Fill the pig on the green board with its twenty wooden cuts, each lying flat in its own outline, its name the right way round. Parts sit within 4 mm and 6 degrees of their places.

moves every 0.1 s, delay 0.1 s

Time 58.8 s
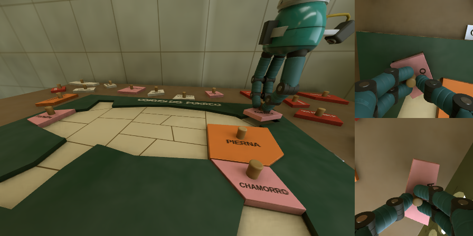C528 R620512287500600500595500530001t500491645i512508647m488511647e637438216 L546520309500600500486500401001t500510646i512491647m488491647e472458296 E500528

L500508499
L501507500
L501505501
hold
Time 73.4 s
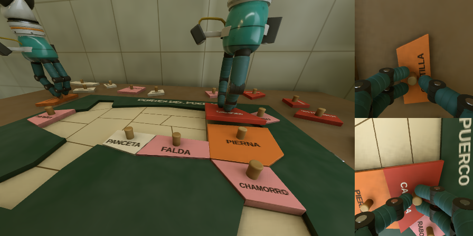C528 R527520309499600500524500597002t500490645i512509647m488509647e599451292 L403525347500600499403500523010t500514646i512487647m488487646e383461275 E500528

R502508499 Lt500495500i500505500m500505500
R504505499 Lt500499500i500501500m500505500
R503502499 Lt500497498i500502499m500502499
R501501499 Lt500496497i500503498
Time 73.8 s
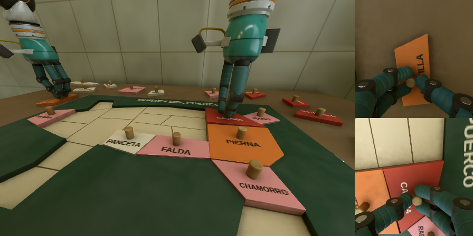C528 R528523309499600500524500597002t500490645i512509647m488509647e599453292 L403526347500600499403500523003t500510646i512490647m488490647e383461275 E500528

Lt500494498i500504499m500502499
Lt500495499
L500498500t500496499m500503499
Rt500501499i500500499m500500499 L500487499e499491498
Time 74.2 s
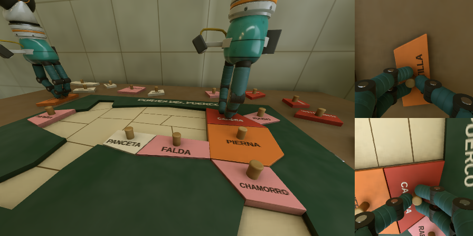C528 R528523309499600500524500597001t500490645i512509647m488509647e600453292 L403526347500600499403500523002t500509645i512491647m488490647e383461275 E500528

Rt500495500i500505500m500505499 L502475499e500486499
Rt500491500i500508500m500509500 L509472496500496500500
Rt500491500i500508500m500509500 L517475491500492500500
Ri500506500 L526481485500487500500
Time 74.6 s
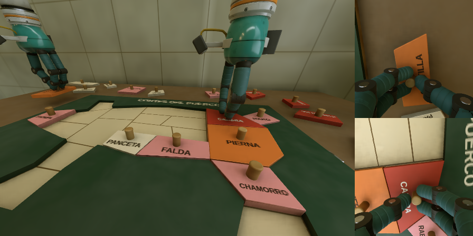C528 R528523309500600500524500597009t500486645i512513646m488512646e600453292 L405518346500600500402500521001t500509646i512491647m488490647e382457275 E500528

R499498500i500503500m500503500 L535485481500482500500
R500487500m500501500 L544490476500478500500
R500475502500501500500 L549494473500476500500e502492501
R501472509500506500500 L550496472500475500500
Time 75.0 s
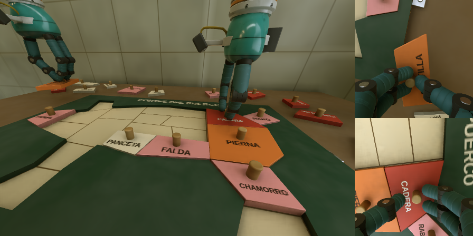C528 R528520309500600500524500597021t500480645i512518646m488518647e600451291 L422511336500600500400500491001t500509646i512491647m488490647e382453273 E500528

R502476518500513500500 L551498472500474499500m500504499
R504484530500521500500e494489501 L552499472500474499500
R505493539500528499500 L552500472499474499500
R506497547500534499500 L551501471499474499500i500504498
